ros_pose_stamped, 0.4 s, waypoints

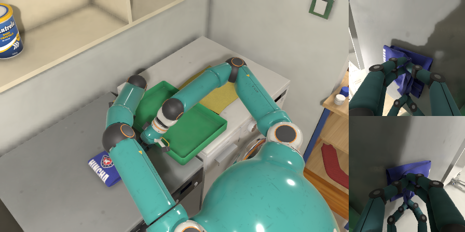R 476 73 54, 25 57 -78, -11 82 56, 0, tips 0 -6 143, 12 7 146, -12 4 145. L 582 81 54, -2 56 -83, 3 -82 -56, 0, tips 0 6 142, 12 -8 145, -12 -7 145. Base. Camera -125 480 1003, 49 -49 -72, -72 -70 -1
right_pose: {position: {x: 0.4765, y: 0.0734, z: 0.0537}, orientation: {x: -0.013, y: 0.944, z: 0.299, w: 0.138}}
right_gripper: {position: 0.0000}
right_thumb: {thumb_x: 0.0000, thumb_y: -0.0057, thumb_z: 0.1429}
right_index: {index_x: 0.0115, index_y: 0.0067, index_z: 0.1457}
right_middle: {middle_x: -0.0115, middle_y: 0.0041, middle_z: 0.1447}
left_pose: {position: {x: 0.5824, y: 0.0812, z: 0.0542}, orientation: {x: -0.955, y: -0.016, z: 0.004, w: 0.296}}
left_gripper: {position: 0.0000}
left_thumb: {thumb_x: 0.0000, thumb_y: 0.0058, thumb_z: 0.1421}
left_index: {index_x: 0.0115, index_y: -0.0081, index_z: 0.1453}
left_middle: {middle_x: -0.0115, middle_y: -0.0072, middle_z: 0.1452}
base: {forward: 0.0000, left: 0.0000, turn_left: 0.000}

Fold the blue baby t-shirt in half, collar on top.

right_pose: {position: {x: 0.4759, y: 0.0689, z: 0.0449}, orientation: {x: -0.011, y: 0.938, z: 0.318, w: 0.137}}
right_thumb: {thumb_x: 0.0000, thumb_y: -0.0039, thumb_z: 0.1422}
right_index: {index_x: 0.0115, index_y: 0.0030, index_z: 0.1443}
right_middle: {middle_x: -0.0115, middle_y: 0.0038, middle_z: 0.1445}
left_pose: {position: {x: 0.5833, y: 0.0776, z: 0.0451}, orientation: {x: -0.949, y: -0.016, z: 0.003, w: 0.315}}
left_thumb: {thumb_x: 0.0000, thumb_y: -0.0075, thumb_z: 0.1351}
left_index: {index_x: 0.0115, index_y: 0.0051, index_z: 0.1391}
left_middle: {middle_x: -0.0115, middle_y: 0.0049, middle_z: 0.1397}
base: {forward: 0.0000, left: 0.0001, turn_left: 0.000}
